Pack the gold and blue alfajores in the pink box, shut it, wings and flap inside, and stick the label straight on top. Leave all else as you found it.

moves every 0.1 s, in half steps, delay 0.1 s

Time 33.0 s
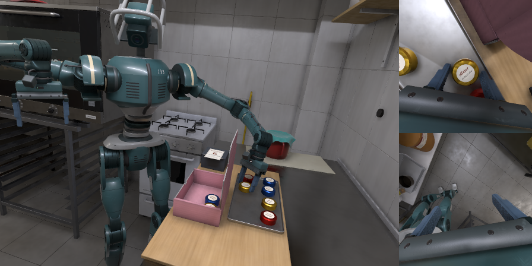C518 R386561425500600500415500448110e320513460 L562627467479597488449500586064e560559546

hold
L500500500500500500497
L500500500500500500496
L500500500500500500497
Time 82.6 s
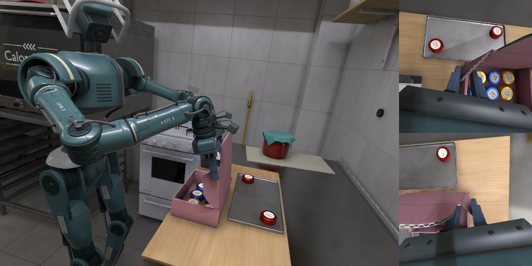C518 R523584408534594495487499401024e441552375 L536593467552582478462500408021e489556553

R504500522502534499500 L487498483500466500500
R502502516500520500495 L494498487500478500495
L498500494
R502502506500500500496 L500500500500500500497
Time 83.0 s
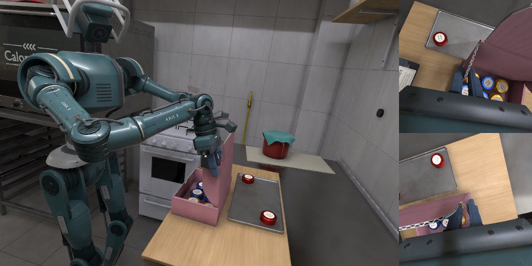C518 R523584410532594488468499405015e445552378 L534592464556582489481500402012e490557544

hold
R501502504501498502497 L500500500500500500497
hold
R501500504500500500497
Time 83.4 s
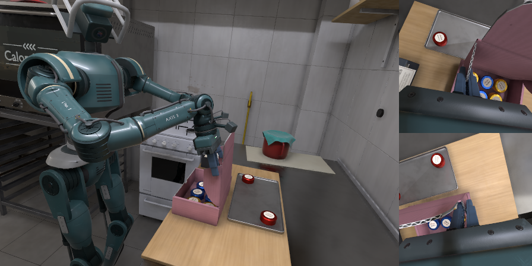C518 R523584411532594489468500405007e445552378 L534592464556582489481500402003e490557544

hold
R500500500 L502500499500500500497
hold
hold
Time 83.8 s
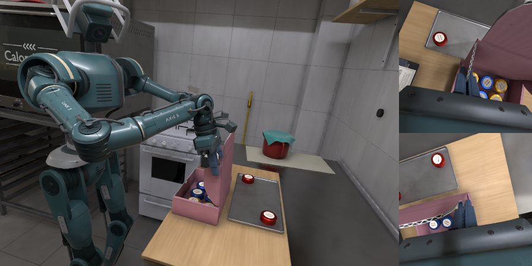C518 R523584411532594489468500405002e445552378 L534592464556582489481500402002e490557544

R495502503497502495500 L497504503498500494505
R489504505494506487500 L491508504496500486500
R479506508494512477500 L485514506494500479500
R474510511492514471500 L481518507493500473500
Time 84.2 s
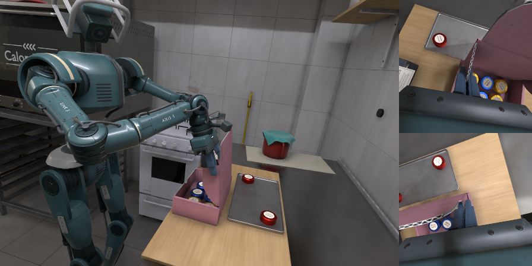C518 R522585412539591486465500406002e443553377 L533593465561578487480499402002e490558546

R472512510492508469500 L479520508492500469500
R472514510490502470500 L479522508492498469500e485526521
R472516510490502470500 L479524508492498469500e484526517
R473518509490500470500 L479526508492500469500e481530515
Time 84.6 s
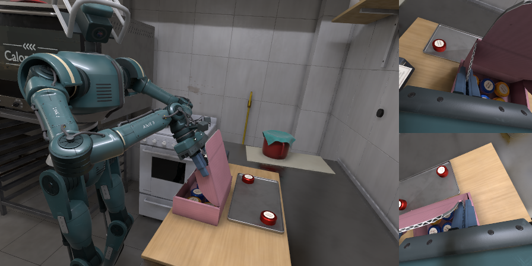C518 R516587414559578478461504408002e435559372 L529597466578559482480496402002e486564551

R473518509490500470500 L481528507492500471500e480532511
R473520509490500470500 L483530507492498471500e479534506
R477522508490500470500 L486530508492500469500e478532504
R479522508488498470500 L486532508496502468500e480528503
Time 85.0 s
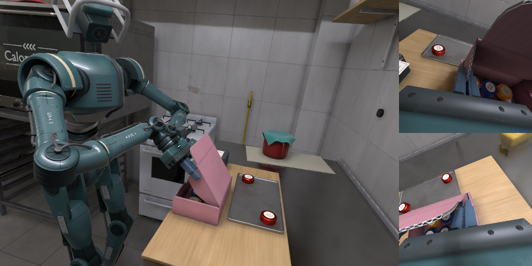C518 R510592416576559473462506408002e427565369 L525602467590537477478494403002e482571554

R481522505487496473500 L490532509499504471500
R483520505488496476500 L491528506502506475500
R488516503489496482500 L496526507503506479500
R492512502492498486500 L497522505504504484500
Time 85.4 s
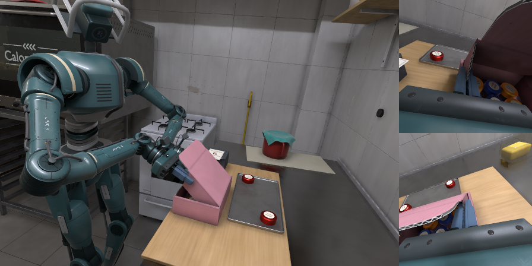C518 R506597417587540470466504406002e420571369 L523607469595515472472497404002e478575556

R496506501 L497516503504502493500
R498502501499500498512
hold
hold
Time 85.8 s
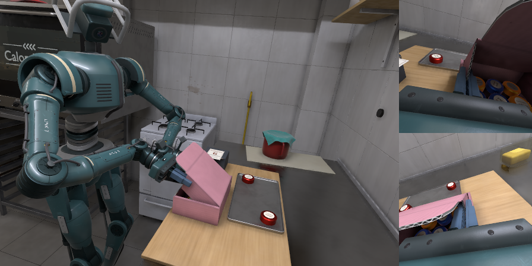C518 R505598417589534470467504406009e418573369 L523608469595509470470500405002e477577556

R500500500501500502500
R498500501
R485494506e501494496
R470488510
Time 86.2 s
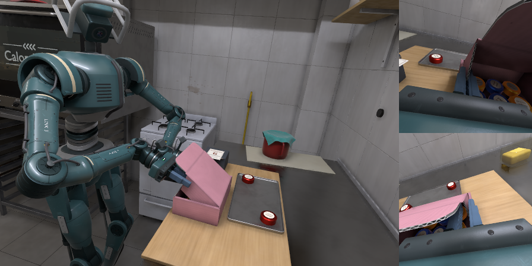C518 R504598417589535470467504406014e418573369 L523608469595509470470500405002e477577556

R460484506495494505500
R454482500489488511500
R460476490483482515500
R470472481480478518500
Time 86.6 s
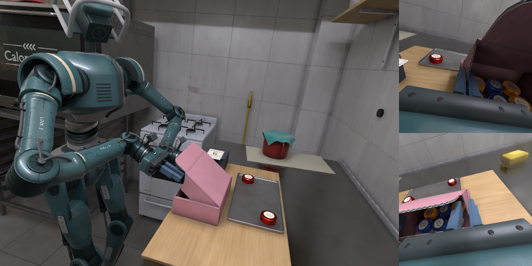C518 R495594418589538474473497404014e415570366 L523608469595509470470500405002e477577556

R479468477478478520500
R486464479478478520500
R499458488478476520500
R507456496478476520504
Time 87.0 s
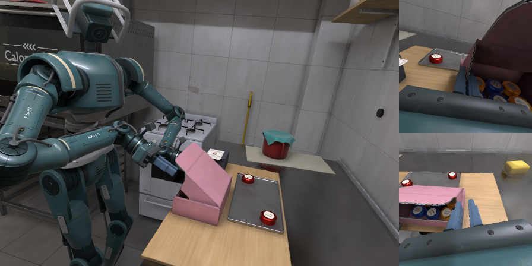C518 R491586414586547482492478403014e410559358 L523608469595508470470500405002e477577556

R516460506478478520500e525454493
R523464517478478520512
R528470526478476520500
R527474530478476520514
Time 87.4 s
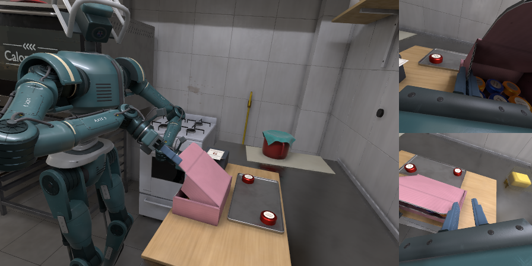C518 R495578416581558488513463408028e414549356 L523608469595508470470500405002e477577556

R525480533478478520500
R526484537478478518515
R523488539478476518500
R520492544478476520506
